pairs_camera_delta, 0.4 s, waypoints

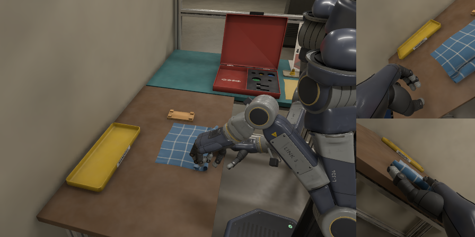R 185 161 976, -46 65 60, -84 -53 -8, 71, tips 108 59 62, 26 142 99, 4 149 106, -17 142 100, -39 122 86. L 88 127 731, 0 82 57, 96 17 -24, 23, tips 15 -28 125, 24 -65 125, 7 -66 125, -10 -40 66, -22 -39 59. Base. Camera 1508, 0 -82 -57

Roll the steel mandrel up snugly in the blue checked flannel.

R: position x=-38 y=+3 z=+15 rotation rx=-0.1 ry=+0.2 rz=-0.5 grip=+3 thumb thumb_x=+3 thumb_y=-6 thumb_z=-3 index index_x=+0 index_y=-6 index_z=+5 middle middle_x=+0 middle_y=-1 middle_z=+1 ring ring_x=-1 ring_y=-5 ring_z=+4 little little_x=+0 little_y=+0 little_z=+0 | L: position x=+0 y=+0 z=+0 grip=+1 thumb thumb_x=+0 thumb_y=+1 thumb_z=+0 middle middle_x=+0 middle_y=-1 middle_z=+0 ring ring_x=+0 ring_y=+0 ring_z=+0 little little_x=+1 little_y=+0 little_z=+0 | base forward=+0 left=+0 turn_left=+0.0
